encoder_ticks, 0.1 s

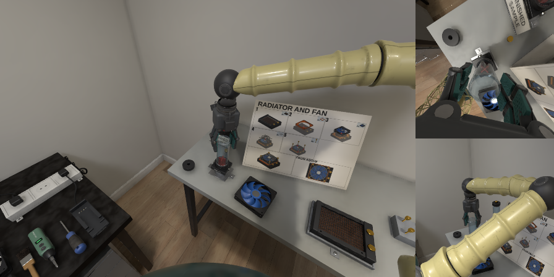R joints 122 33 67 117 -67 -76 -121, 612 -36 168, 0 0 -100, 27 -96 0, 61. Torso joints 578. Base. Camera 135 3 587, 77 4 -64, 5 -100 0
3440,2427,2814,3376,1285,1188,675,61,578,0,0,2048

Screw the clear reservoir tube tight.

3433,2429,2821,3376,1282,1183,583,21,578,0,0,2048
